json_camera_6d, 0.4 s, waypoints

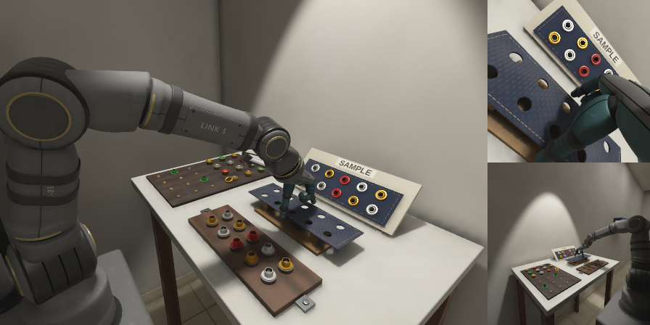R 124 101 608, 2 92 39, 81 -24 53, 61, tips 13 -10 103, 13 89 104, 5 37 63. Base. Camera 359, 0 -93 -38
{"arm": {"position": [0.124, 0.101, 0.608], "rotation": [-0.579, -0.308, 0.754, 0.815, -0.245, 0.525], "gripper": 0.061, "thumb": [0.013, -0.010, 0.103], "index": [0.013, 0.089, 0.104], "middle": [0.005, 0.037, 0.063]}, "base": [0.000, 0.000, 0.000]}

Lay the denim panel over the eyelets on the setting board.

{"arm": {"position": [0.124, 0.105, 0.610], "rotation": [-0.579, -0.309, 0.755, 0.815, -0.245, 0.525], "gripper": 0.055, "thumb": [0.013, -0.002, 0.104], "index": [0.013, 0.086, 0.105], "middle": [0.005, 0.036, 0.063]}, "base": [0.000, 0.000, 0.000]}
